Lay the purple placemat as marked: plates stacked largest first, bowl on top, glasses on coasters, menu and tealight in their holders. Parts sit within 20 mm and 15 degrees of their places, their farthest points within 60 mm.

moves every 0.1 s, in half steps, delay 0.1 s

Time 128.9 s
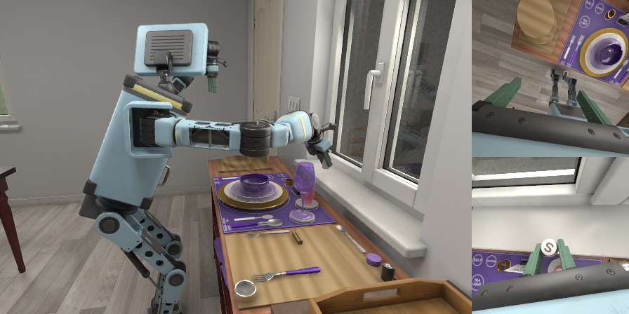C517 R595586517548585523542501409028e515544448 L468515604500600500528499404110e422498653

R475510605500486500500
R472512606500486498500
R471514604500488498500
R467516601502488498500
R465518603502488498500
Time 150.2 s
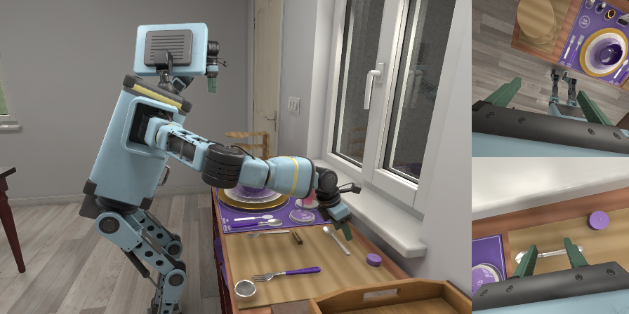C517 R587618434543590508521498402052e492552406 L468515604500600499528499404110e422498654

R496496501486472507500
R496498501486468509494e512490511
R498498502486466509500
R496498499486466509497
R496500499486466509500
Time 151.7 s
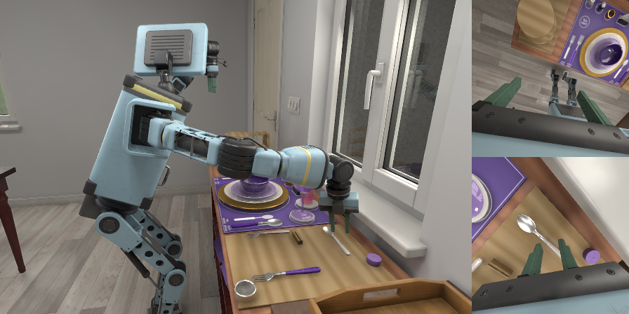C517 R584617435514599504594488467028e501550417 L468515604500600499528499404110e422498654

R496498501493464511496
R496498499495464511500
R496500501496464509500
R496502501496466509500
R496504499496468509497
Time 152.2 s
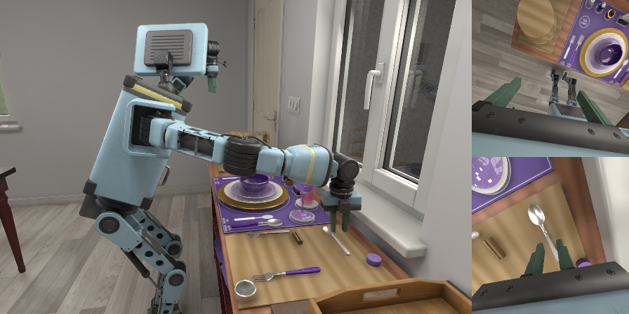C517 R583617435504600502600496501024e505550422 L468515604500600499528499404110e422498654

R498506500498476508500
R498508500499486504500
R500506500500492502500
hold
hold
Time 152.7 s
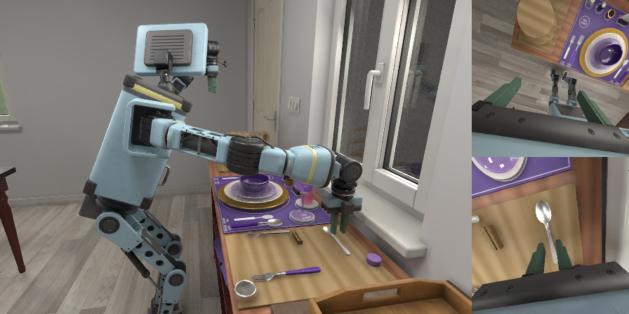C517 R582618435500600501599500515021e506551426 L468515604500600499528499404110e422498654

R500500500
R500504500
R500518500
R500534502
R500538502
R498534500498502500500
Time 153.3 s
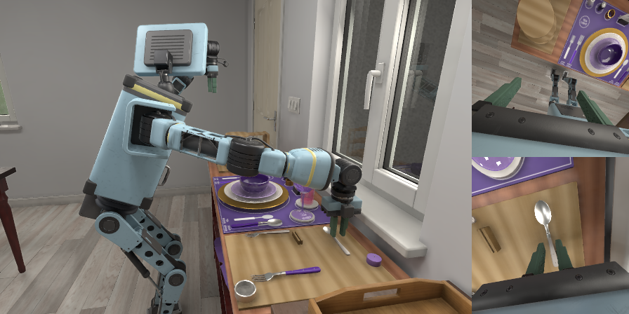C517 R582623435500600501599500514021e507554427 L468515604500600499528499404110e422498654

R500520500
hold
R500500500
R500500500500500500478
hold
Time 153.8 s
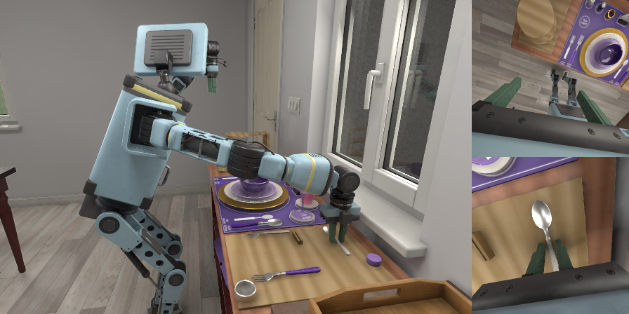C517 R582627435500600500599500513021e507555428 L468515604500600499528499404110e422498654

hold
hold
hold
hold
R498482500
R492464498500502500500
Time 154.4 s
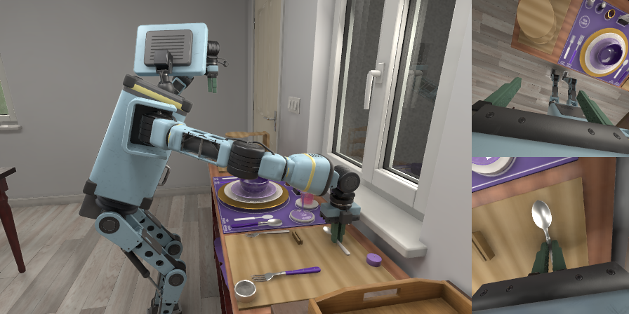C517 R582626435500600500599500513008e507554427 L468515604500600499528499404110e422498654

R473458494500512500500
R451466489502522500500
R429480486502528500500
R417492486502534500500e436478418
R415498487502536500500
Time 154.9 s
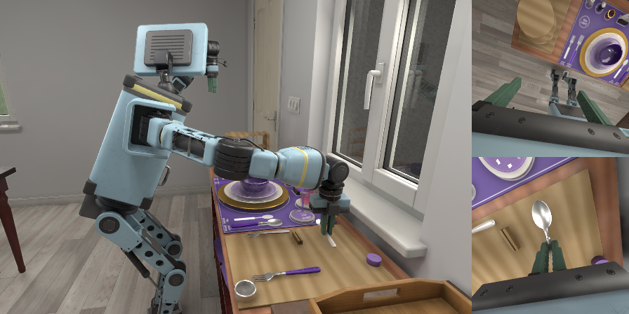C517 R568618432501600500600499492008e495548408 L468515604500600499528499404110e422498654

R419500494502538500500
R422502499500538502500
R427502504500536502500
R430500511502536500500
R434500518502538500500
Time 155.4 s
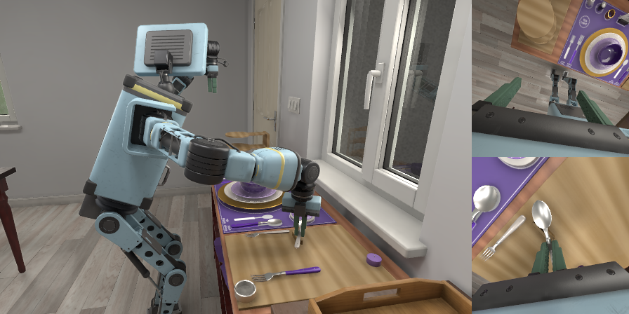C517 R547618432501600501591499459008e480545395 L468515604500600499528499404110e422498654

R439500523500538500500
R442502528500538502500
R447502535500536502500
R450500540500536500500
R454500549502538500500
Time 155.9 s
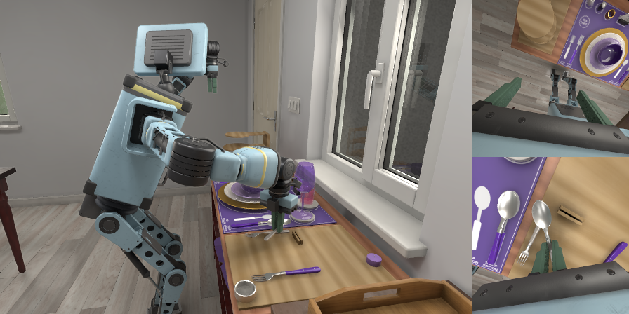C517 R531619440501600500571499430008e474544391 L468515604500600499528499404110e422498654

R457500554502538500500
R462500559500538500500
R467500566500538500500
R471502574502538502500e536508522
R473502576502536502500e543510530
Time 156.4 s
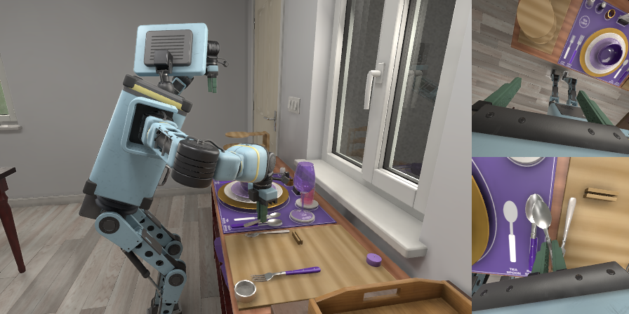C517 R521619457501600500542500409008e479546394 L468515604500600499528499404110e422498653

R476504581500536500500e549516538
R478512579500534500500e550520542
R485528560500526500500e541522538
R490540537500518500500
R494542517
